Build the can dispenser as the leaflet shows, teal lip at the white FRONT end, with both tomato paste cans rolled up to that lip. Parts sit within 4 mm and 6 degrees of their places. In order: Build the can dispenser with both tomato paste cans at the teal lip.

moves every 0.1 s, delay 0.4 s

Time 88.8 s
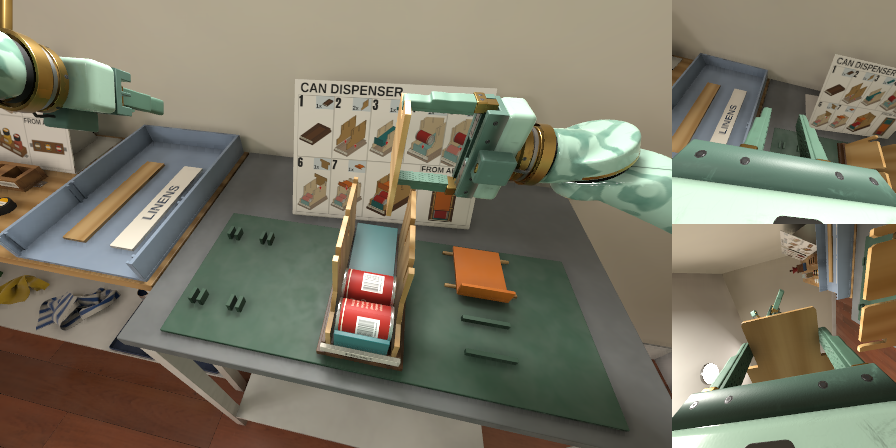C546 R520550330402500518500600501091e620556264 L435550356517557580598500479036e368538272

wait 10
R500499500500501500500
hold
hold
hold
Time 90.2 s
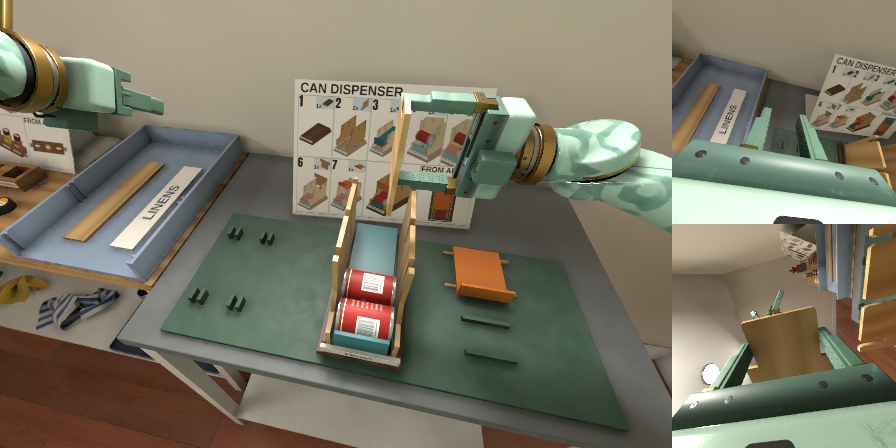C546 R520550330402500518500600500091e620555264 L435550356517557580598500479036e368538272

hold
hold
R500500499
R500500498500499500500
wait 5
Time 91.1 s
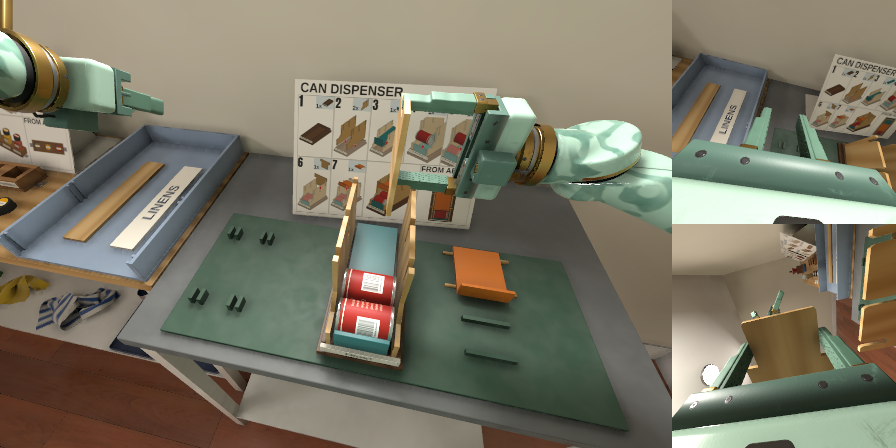C546 R520550330402500518500600500091e620555264 L435550356517557580598500479036e368538272

R500499500
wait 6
R500499500500501500500
hold
hold
hold
hold
hold
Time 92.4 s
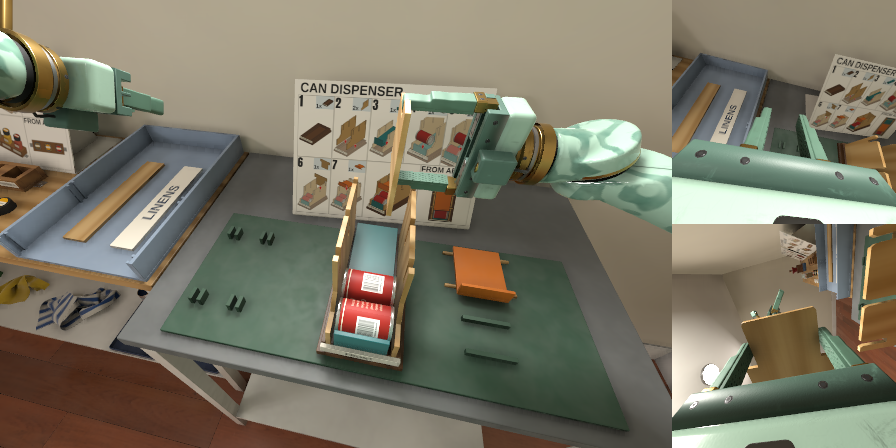C546 R520550330402500518500600500091e620555264 L435550356517557580598500479036e368538272

hold
R500500499
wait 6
R499499499501499500500
hold
hold
hold
hold
hold
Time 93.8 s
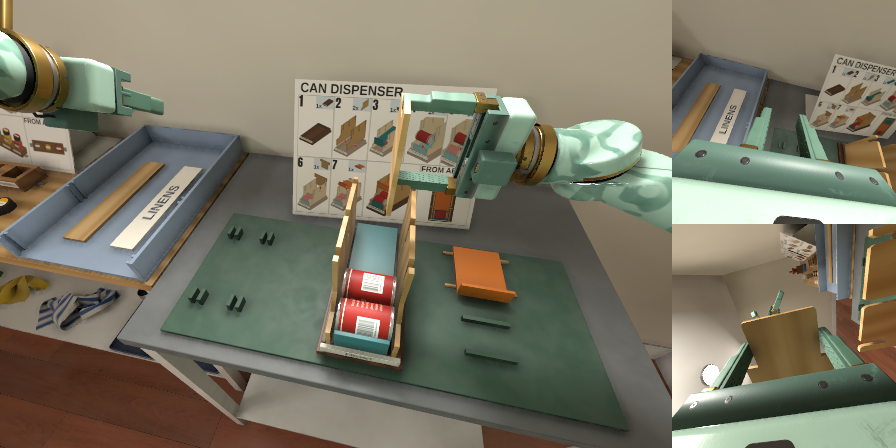C546 R520550330402500518500600500091e620555264 L435550356517557580598500479036e368538272

hold
R501499499499500500500
hold
hold
R500500500
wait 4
R500499499500501501500
hold
